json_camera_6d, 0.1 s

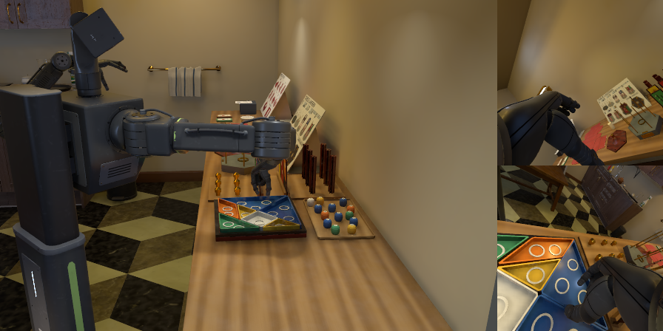R 44 86 1439, 11 98 17, -66 -6 75, 23, tips 13 14 104, 13 63 105, 5 37 63, -9 34 55, -18 33 50. L -510 -333 1709, 57 63 52, -67 73 -14, 81, tips 13 10 103, 18 -89 104, 3 -90 105, -11 -90 102, -24 -88 86. Base. Camera 606, 0 -95 -31
{"right": {"position": [0.044, 0.086, 1.439], "rotation": [-0.742, 0.196, -0.641, -0.661, -0.056, 0.749], "gripper": 0.023, "thumb": [0.013, 0.014, 0.104], "index": [0.013, 0.063, 0.105], "middle": [0.005, 0.037, 0.063], "ring": [-0.009, 0.034, 0.055], "little": [-0.018, 0.033, 0.050]}, "left": {"position": [-0.510, -0.333, 1.709], "rotation": [0.469, 0.269, -0.841, -0.671, 0.727, -0.142], "gripper": 0.081, "thumb": [0.013, 0.010, 0.103], "index": [0.018, -0.089, 0.104], "middle": [0.003, -0.090, 0.105], "ring": [-0.011, -0.090, 0.102], "little": [-0.024, -0.088, 0.086]}, "base": [0.000, 0.000, 0.000]}

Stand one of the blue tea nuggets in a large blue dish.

{"right": {"position": [0.101, 0.083, 1.449], "rotation": [-0.936, 0.104, -0.336, -0.348, -0.131, 0.928], "gripper": 0.022, "thumb": [0.013, 0.016, 0.104], "index": [0.013, 0.064, 0.105], "middle": [0.005, 0.036, 0.063], "ring": [-0.009, 0.034, 0.055], "little": [-0.017, 0.033, 0.050]}, "left": {"position": [-0.510, -0.333, 1.709], "rotation": [0.469, 0.268, -0.841, -0.671, 0.727, -0.143], "gripper": 0.081, "thumb": [0.013, 0.010, 0.103], "index": [0.018, -0.089, 0.104], "middle": [0.003, -0.090, 0.105], "ring": [-0.011, -0.090, 0.102], "little": [-0.024, -0.088, 0.086]}, "base": [0.000, 0.000, 0.000]}
